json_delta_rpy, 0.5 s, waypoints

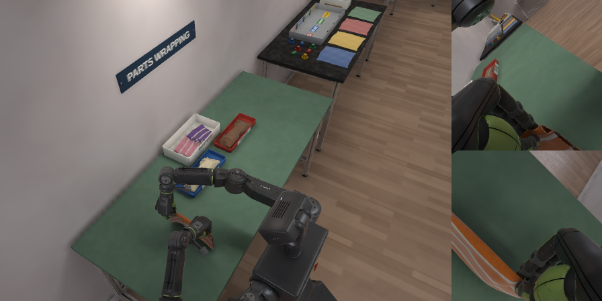R 576 3 126, 0 -31 -95, -16 94 -30, 0, tips 14 39 125, 21 51 126, 5 50 125, -13 48 121, -28 49 109. L 388 -4 125, 0 -30 -95, 4 95 -30, 0, tips 15 -34 124, 20 -48 125, 4 -46 125, -13 -47 121, -28 -49 110. Base. Camera -75 551 1407, 37 -57 -73, -84 -53 -1

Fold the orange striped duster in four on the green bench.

{"right": {"position": {"x": -0.6, "y": -27.5, "z": -27.3}, "rotation": {"roll": 0.0, "pitch": -0.3, "yaw": -1.3}, "thumb": {"thumb_x": 3.3, "thumb_y": 17.7, "thumb_z": -7.4}, "index": {"index_x": -1.1, "index_y": -12.1, "index_z": -4.6}, "middle": {"middle_x": 0.2, "middle_y": -4.8, "middle_z": -2.2}, "ring": {"ring_x": 0.0, "ring_y": -0.1, "ring_z": 0.0}, "little": {"little_x": 0.6, "little_y": -0.6, "little_z": -0.1}}, "left": {"position": {"x": 0.3, "y": -27.5, "z": -26.8}, "rotation": {"roll": 0.0, "pitch": 0.0, "yaw": 0.1}, "thumb": {"thumb_x": 2.1, "thumb_y": -14.2, "thumb_z": -4.3}, "index": {"index_x": -0.4, "index_y": 9.4, "index_z": -4.1}, "middle": {"middle_x": 0.8, "middle_y": 3.1, "middle_z": -1.5}, "ring": {"ring_x": 0.0, "ring_y": 0.2, "ring_z": -0.1}, "little": {"little_x": 0.1, "little_y": 0.0, "little_z": 0.0}}, "base": {"forward": 0.1, "left": 0.0, "turn_left": 0.0}}
